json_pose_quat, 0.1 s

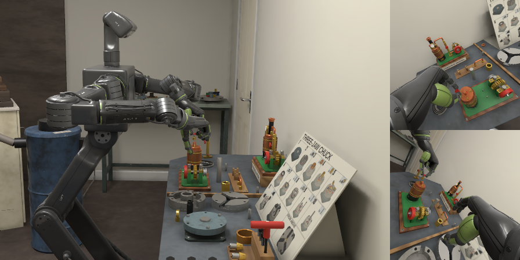R 363 -336 201, 28 31 -91, 61 68 41, 66, tips 15 6 124, 24 87 125, 7 87 125, -10 40 66, -21 39 59. L 359 -60 182, 0 -26 -97, -100 0 0, 1, tips 16 -36 124, 16 -59 125, 6 -45 65, -10 -42 57, -22 -42 52. Base. Camera 305 -1729 546, 3 98 -21, 100 -3 3
{"right": {"position": [0.363, -0.336, 0.201], "rotation": [0.076, 0.350, 0.913, 0.197], "gripper": 0.066, "thumb": [0.015, 0.006, 0.124], "index": [0.024, 0.087, 0.125], "middle": [0.007, 0.087, 0.125], "ring": [-0.010, 0.040, 0.066], "little": [-0.021, 0.039, 0.059]}, "left": {"position": [0.359, -0.060, 0.182], "rotation": [0.093, 0.701, -0.701, 0.094], "gripper": 0.001, "thumb": [0.016, -0.036, 0.124], "index": [0.016, -0.059, 0.125], "middle": [0.006, -0.045, 0.065], "ring": [-0.010, -0.042, 0.057], "little": [-0.022, -0.042, 0.052]}, "base": [0.000, 0.000, 0.000]}

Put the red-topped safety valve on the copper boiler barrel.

{"right": {"index": [0.024, 0.088, 0.125], "little": [-0.022, 0.039, 0.059]}, "left": {"position": [0.359, -0.059, 0.178], "rotation": [0.094, 0.702, -0.700, 0.094], "thumb": [0.017, -0.042, 0.122], "index": [0.017, -0.054, 0.124], "middle": [0.006, -0.044, 0.065], "ring": [-0.011, -0.042, 0.057], "little": [-0.021, -0.042, 0.052]}}
